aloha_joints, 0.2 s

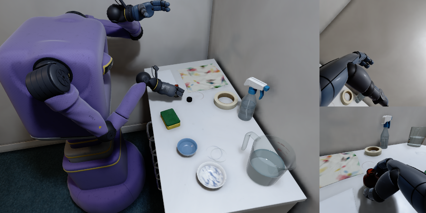R joints 25 0 -39 108 156 80 -87, 542 -28 29, 42 48 -77, 75 -67 -1, 32, tips 17 17 105, 26 65 106, 7 65 106. L joints 76 16 -52 136 4 -89 141, 478 -8 429, 48 -88 2, -88 -48 -4, 83, tips 17 11 104, 26 -92 107, 7 -92 107. Torso joints 263. Camera 401 -821 692, 4 73 -69, 99 -14 -8
[1.335, 0.273, -0.907, 2.371, 0.068, -1.551, 2.465, 1.00, 0.017, 0.011, 0.104, 0.026, -0.092, 0.107, 0.007, -0.092, 0.107, 0.432, -0.005, -0.682, 1.886, 2.730, 1.389, -1.523, 0.39, 0.017, 0.017, 0.105, 0.026, 0.065, 0.106, 0.007, 0.065, 0.106, 0.263]

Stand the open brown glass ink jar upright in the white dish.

[1.335, 0.273, -0.907, 2.371, 0.068, -1.552, 2.465, 1.00, 0.017, 0.011, 0.104, 0.026, -0.092, 0.107, 0.007, -0.092, 0.107, 0.446, -0.029, -0.676, 1.905, 2.699, 1.448, -1.518, 0.21, 0.018, 0.030, 0.102, 0.026, 0.055, 0.103, 0.007, 0.060, 0.105, 0.263]
